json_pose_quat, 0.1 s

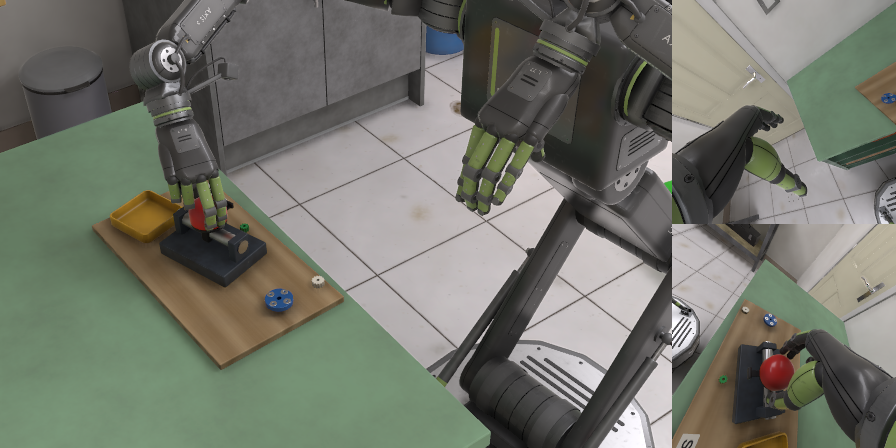R 498 -282 927, 1 0 -100, 27 96 1, 65, tips 15 6 125, 24 86 125, 6 87 125, -10 41 66, -21 39 59. L 378 188 1184, 0 0 -100, -100 0 0, 96, tips 15 12 123, 21 -106 124, 4 -106 125, -13 -107 122, -28 -104 102. Base. Camera 1082 761 1847, -48 -60 -63, -76 65 -3
{"right": {"position": [0.498, -0.282, 0.927], "rotation": [0.003, 0.136, 0.991, 0.003], "gripper": 0.065, "thumb": [0.015, 0.006, 0.125], "index": [0.024, 0.086, 0.125], "middle": [0.006, 0.087, 0.125], "ring": [-0.010, 0.041, 0.066], "little": [-0.021, 0.039, 0.059]}, "left": {"position": [0.378, 0.188, 1.184], "rotation": [0.000, -0.707, 0.707, -0.001], "gripper": 0.096, "thumb": [0.015, 0.012, 0.123], "index": [0.021, -0.106, 0.124], "middle": [0.004, -0.106, 0.125], "ring": [-0.013, -0.107, 0.122], "little": [-0.028, -0.104, 0.102]}, "base": [0.000, 0.000, 0.000]}

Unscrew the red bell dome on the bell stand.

{"right": {"position": [0.497, -0.282, 0.925], "rotation": [0.002, 0.132, 0.991, 0.003], "gripper": 0.056, "thumb": [0.015, 0.010, 0.125], "index": [0.024, 0.081, 0.125], "middle": [0.006, 0.082, 0.125]}}
